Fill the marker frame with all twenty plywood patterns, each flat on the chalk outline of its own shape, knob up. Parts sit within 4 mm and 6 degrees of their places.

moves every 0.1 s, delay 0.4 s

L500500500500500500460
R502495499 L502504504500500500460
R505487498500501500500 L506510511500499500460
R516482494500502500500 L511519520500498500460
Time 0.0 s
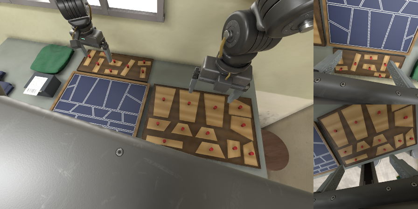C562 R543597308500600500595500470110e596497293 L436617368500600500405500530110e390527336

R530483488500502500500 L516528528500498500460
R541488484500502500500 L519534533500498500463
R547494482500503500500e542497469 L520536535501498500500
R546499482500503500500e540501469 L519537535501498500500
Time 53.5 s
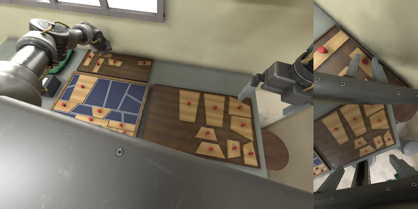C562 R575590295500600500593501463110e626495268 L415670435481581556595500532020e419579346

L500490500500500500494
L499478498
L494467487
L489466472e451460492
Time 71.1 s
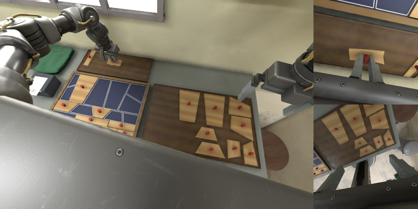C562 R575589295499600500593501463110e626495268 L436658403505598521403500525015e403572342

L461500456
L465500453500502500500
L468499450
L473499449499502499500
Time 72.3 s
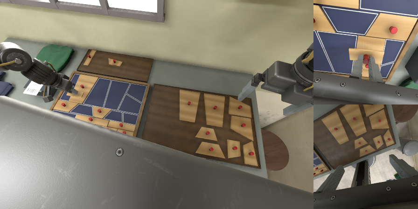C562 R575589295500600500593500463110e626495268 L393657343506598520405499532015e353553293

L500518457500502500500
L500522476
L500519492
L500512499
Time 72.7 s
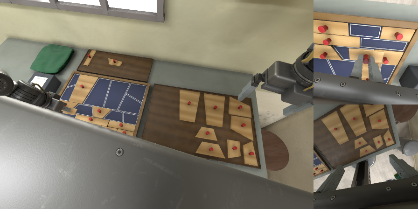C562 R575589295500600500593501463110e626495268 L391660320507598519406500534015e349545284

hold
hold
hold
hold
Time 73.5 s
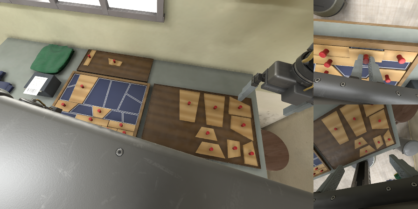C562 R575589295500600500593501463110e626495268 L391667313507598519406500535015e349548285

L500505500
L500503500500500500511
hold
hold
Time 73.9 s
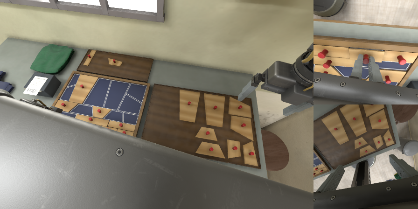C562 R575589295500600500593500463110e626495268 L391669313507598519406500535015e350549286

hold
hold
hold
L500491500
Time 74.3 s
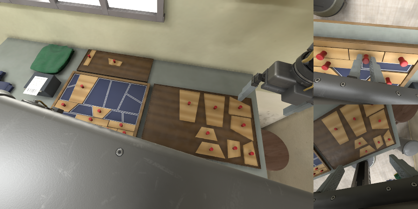C562 R575589295500600500593500463110e626495268 L391670313507598519406500535026e350550286

L500480500
L500469500e495480481
L501464499
L500467499
L500477499
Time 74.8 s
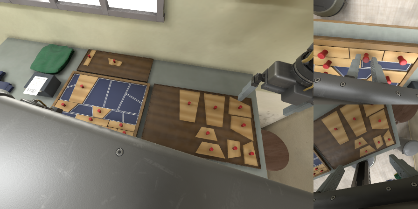C562 R575589295500600500593500463110e626495268 L391666313507598519406500535026e349547284

L500489501
L500497501
hold
hold
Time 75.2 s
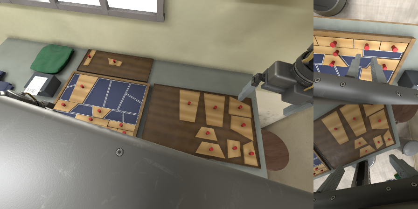C562 R575589295500600500593501463110e626494268 L391653313507598520406500535026e348539277

B500500499
B498500493
B495500480
L501499500 B491500464
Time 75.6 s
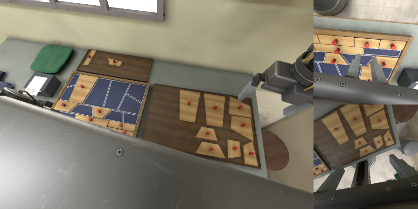C562 R575589295500600500593500463110e626494268 L391652313507598519406500535026e348539276

R501500498 B488501451
R502500497 L502499500 B486501441
B484501433
B482501427
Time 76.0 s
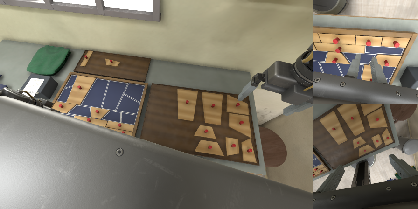C563 R575589295500600500593500463110e626494267 L391652313507598519406500535026e348538276

B482501424
R500499499 B482501427
B483501431
B485501438
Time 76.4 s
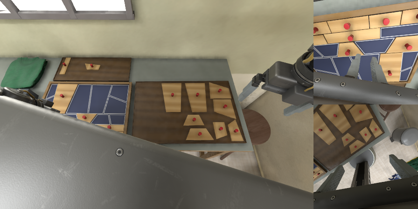C562 R575589295499600500593501463110e626495267 L391652313507598519406500535026e348539277

B488501447
R499500501 B491501461
L499500500 B494500476
R498500502 B497500489
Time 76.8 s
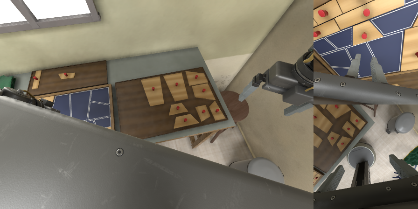C562 R575589295499600500593501463110e626495268 L391652314507598519406500535026e348539277

L498500499
hold
hold
L501500500
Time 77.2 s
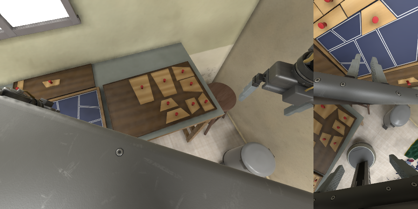C562 R575589295499600500593501463110e626494268 L391652313507598519406500535026e348539277

hold
hold
hold
L500501500
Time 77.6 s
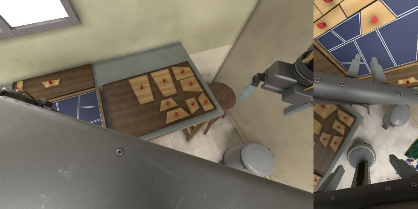C562 R575589295500600500593500463110e626494268 L391652313507598519406500535026e348538276

R500505500e500505500 L500505500e500505500
R500513500e500513500 L500513500e500513500
R500520500e500520500 L500519500e500519499
R500520500e500520499 L500519500e500520499
R500515500e500515499 L500514500e500515499
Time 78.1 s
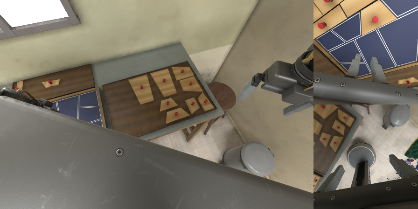C562 R575589295500600500593500463110e626495268 L391652313507598519406500535026e348539277

L500506500
hold
hold
hold
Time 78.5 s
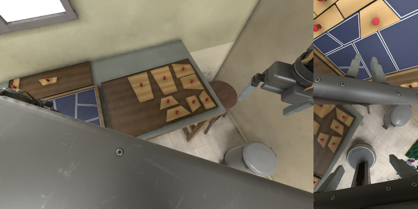C562 R575589295500600500593500463110e626495268 L391652313507598519406500535026e348539277

hold
L510501505
L521501511499500500500
L534501518498501501500
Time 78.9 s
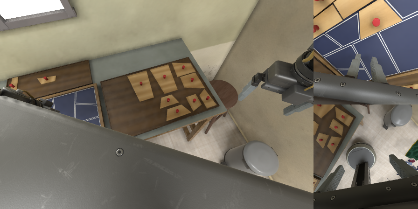C562 R575589295500600500593501463110e626494268 L391652313507598519406500535026e348538277

L544501524498501501507
L548502527498501501500
L549502527498501501500
L550501526497501501500
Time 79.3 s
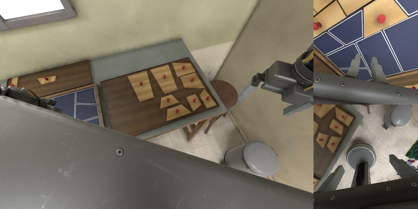C562 R575589295500600500593500463110e626494268 L397652316507598519406500535026e349545284

L550501527497501502500
L549501527498501502500e546525557
L550502526498501501500e549510555
L550501526498501501500e551497553
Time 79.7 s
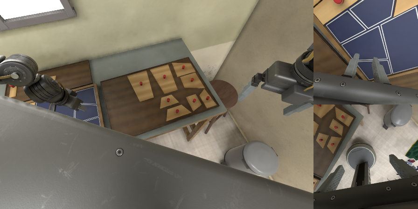C562 R575589295500600500593500463110e626494268 L414653325507599516407500537033e355559299

L550501526498501501500e554491549
L548501526498501501500e555485543
L549501526498502501500e555486537
L549501527498502501500e557485532
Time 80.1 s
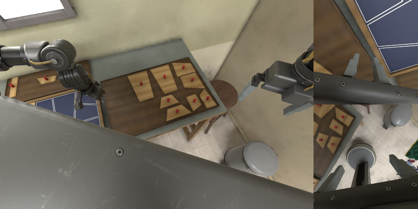C562 R575589295500600500593500463110e626494268 L438653338505599512408500538033e380569328

L549501527498501501500e557490526
L549501527498501501500
L550501526498501501500
L549501525498501501500
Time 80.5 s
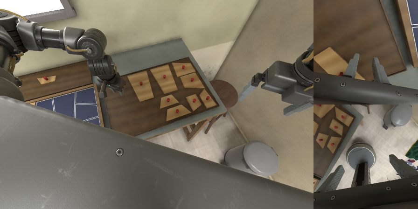C562 R575589295500600500593500463110e626494268 L459654349504600509408500540033e403563345

L549501526498501500500
L550502527498501500500
L549502526498501501500
L547502525499501501500
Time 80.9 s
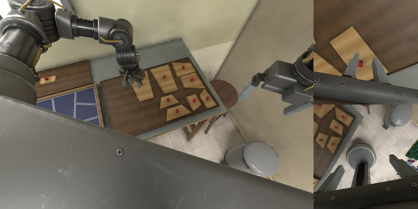C562 R575589295500600500593500463110e626494268 L479654360502600505409499541033e426562351

L544502523499501501500
L534503518
L521503512500501500500
L509503506
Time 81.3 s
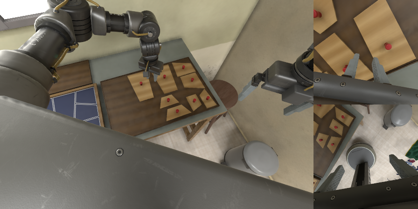C562 R575589295500600500593500463110e626494268 L500655371501600501410500543033e450563352

hold
hold
hold
L500507500
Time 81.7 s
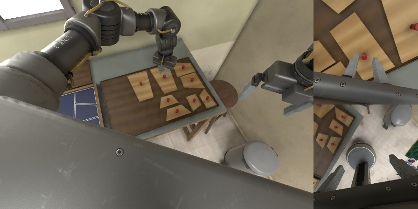C562 R575589295499600500593501463110e625494268 L512656377500600500410500544033e463564349

L499515500500500500494
L499518500e505508497
L499514500500500500476
L500507500
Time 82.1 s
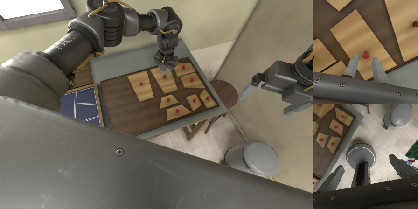C562 R575589295500600500593500463110e626494268 L513657378500600500410500544033e465565349

hold
hold
L499502499500500500494
hold
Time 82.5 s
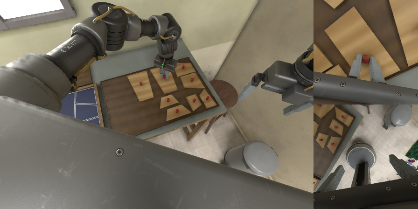C562 R575589295500600500593501463110e626494268 L513663378500600500410500544015e467568348

hold
hold
hold
L499491500
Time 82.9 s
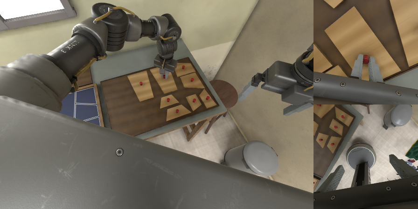C562 R575589295500600500593501463110e626494268 L513663378500600501410500544015e466568348

L497479499499502500500
L486467495500513500500
L473465489500524500500e462467513
L459475483500529500500e451465511
L449489479499530500500
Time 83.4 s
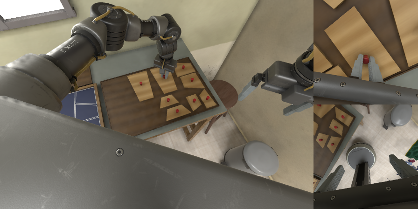C562 R575589295500600500593501463110e626494268 L513660378500600500410500544015e465565349

L445498477499531501500
L446499478499531501500
L446499478499531500500
L445499478499531500500
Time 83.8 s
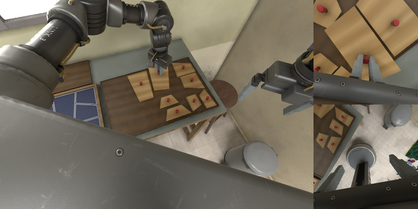C562 R575589295499600500593501463110e626495268 L500649373500600501430500571015e445553353

L445500477500531500500
L446500477500531500500
L446500478500531500500
L446500478499530501500
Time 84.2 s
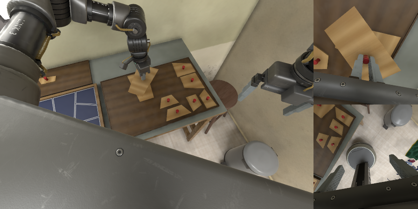C562 R575589295499600500593501463110e626495268 L477649364500600500468500595015e422550352

L447500478499530501500
L447500478500531500500
L447500478500531500500
L446500478500530500500
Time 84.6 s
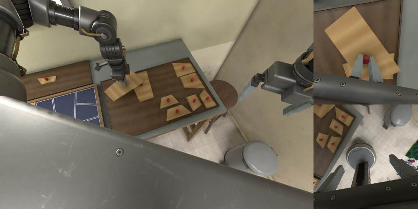C562 R575589295499600500593501463110e626495268 L457649356501600500507499600015e405549347

L447499478500530500500
L447499479500531500500
L447500478500531501500
L447500478500531501500
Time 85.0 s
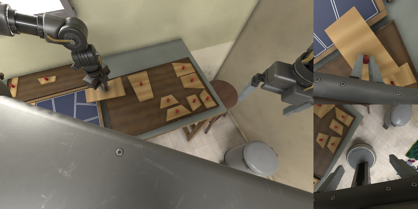C562 R575589295499600500593501463110e626495268 L432649346500600500555500584015e378548330

L447500478500531500500
L447500479500530500500
L446500478500531500500
L446499478500531501500
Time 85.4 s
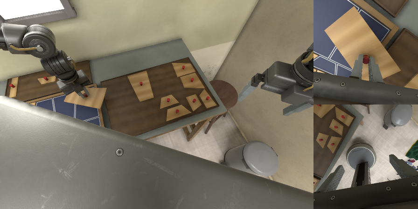C562 R575589295499600500593501463110e626495268 L409649336500600500585500552015e360550309

L447500478500531501500
L448502479500531501500
L452509480500530500500
L459517483500527500500
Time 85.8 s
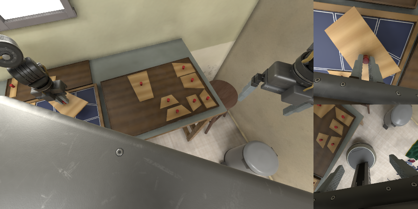C562 R575589295499600500593501463110e626495268 L387649328501600499600499510015e350553285

L473522489500519501500
L490521497500510501500
L499513500
L501504500500501500500
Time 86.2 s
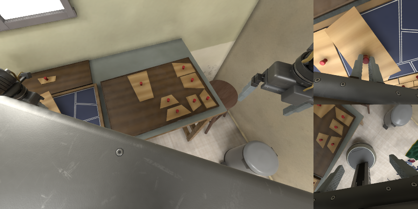C562 R575589295499600500593501463110e626495268 L366651319500600499594499467015e346554269

hold
hold
hold
hold
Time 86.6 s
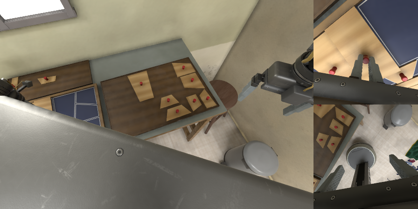C562 R575589295500600500593500463110e626494268 L361658317499600499589500455015e347554270

L500501501
L500502501
L501504501
L501506500e500503500
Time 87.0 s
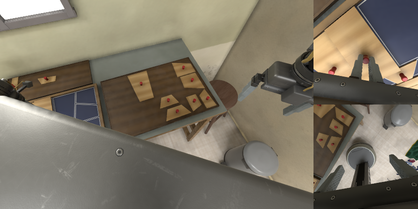C562 R575589295500600500593500463110e626495268 L361658317500600499589500455015e347554270

L500505500
L499503500500500500511
hold
L500501499
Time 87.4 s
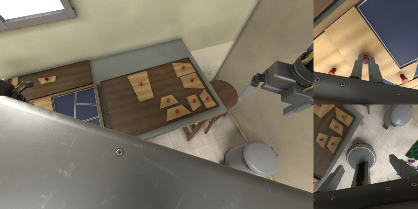C562 R575589295500600500593500463110e626495268 L361660318500600499589500455015e347554271

hold
hold
hold
L501488500501500500500
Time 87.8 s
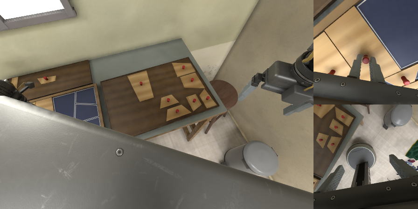C562 R575589295500600500593501463110e626494268 L361661318500600499589500455026e347555272

L505477502
L521475509502501499500
L538481517502502498507
L550489523503502498500
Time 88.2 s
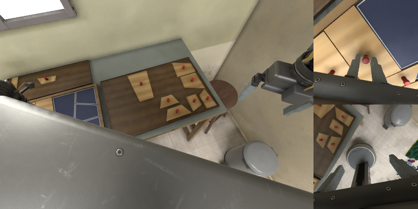C562 R575589295500600500593500463110e626494268 L361661317500600499589500455026e347554271

L553496525503502499500
L554500524503502498500
L554500523503502498500
L553499522503502498500
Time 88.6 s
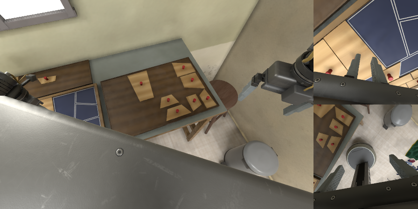C562 R575589295500600500593500463110e626494268 L375651324502600503588500453033e347553275

L553499522503502498500
L554500524503502498500e526497553
L554500524503503498500e530495553
L553499524503502498500
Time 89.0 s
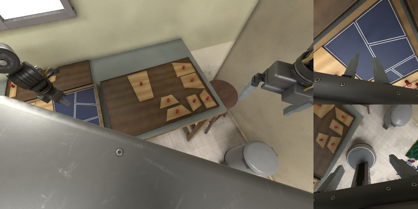C562 R575589295500600500593500463110e626494268 L397651333504600507587501450033e353552295

L553499524503502498500
L554500523503502497500
L554500523503502497500
L554500523503502498500
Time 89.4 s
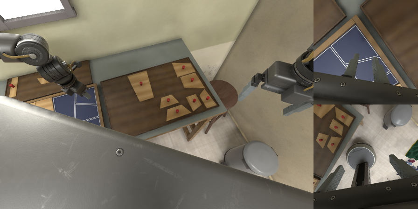C562 R575589295500600500593500463110e626494268 L420651343506599511585500448033e366551317

L553499524503502498500e544500534
L553499523503502498500e547500530
L553499523504502498500e545502526
L553499523504502498500e546502523
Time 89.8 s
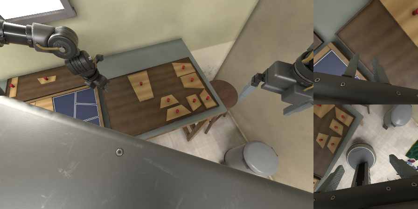C562 R575589295500600500593500463110e626494268 L440651352510598515584500446033e378552330

L553500523503503498500e545503520
L553500523503503498500e547502517
L554500523503502497500
L554499523503502497500
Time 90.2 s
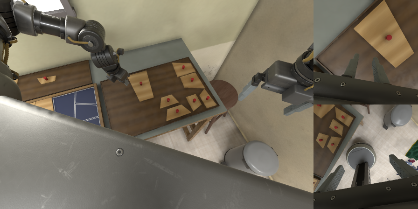C562 R575589295500600500593500463110e626494268 L462651361513597519582500443033e398552343

L553499523503502498500
L553500523503502498500
L553500523504502498500
L552499523504502497500
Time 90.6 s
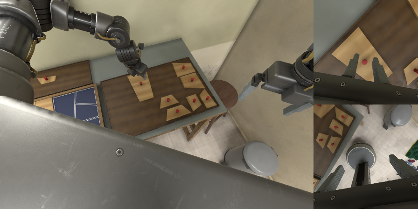C562 R575589295500600500593500463110e626494268 L488651372517596522580500440033e422554352

L553499523503502497500
L553499523503502498500
L552500523503502498500
L551502523504502497500
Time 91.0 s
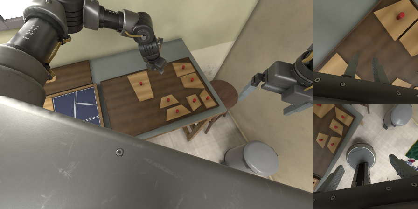C562 R575589295500600500593500463110e626494268 L510651382521594526578500438033e442557353

L546505521
L533510515503501498500
L519513509
L506510504
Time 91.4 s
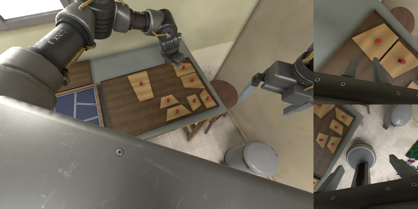C562 R575589295500600500593500463110e626494268 L532652392525593529576500435033e464560350

hold
hold
hold
L499508500
